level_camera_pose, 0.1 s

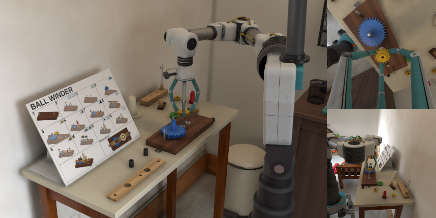R 89 770 1609, 1 100 0, 7 0 100, 43, tips 0 -25 198, 26 15 199, -25 15 199. Base. Camera 869, 0 43 90, 100 -1 0
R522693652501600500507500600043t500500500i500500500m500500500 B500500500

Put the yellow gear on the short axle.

R522697652500600499507501600028t500504500i487496497m512496497
